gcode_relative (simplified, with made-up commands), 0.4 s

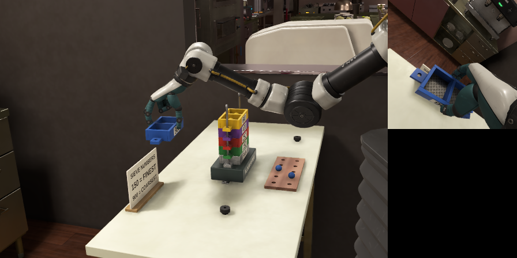R 587 -466 1002, 1 0 -100, 97 -25 1, 66, tips 15 7 125, 24 88 126, 6 88 125, -10 42 57, -22 42 51. Base. Camera 495 756 1375, 1 -95 -31, -100 1 -5

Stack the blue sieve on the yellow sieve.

G91 G1 X1.5 Y0.5 Z44.4 A0.0 B0.2 C1.3 S51.5
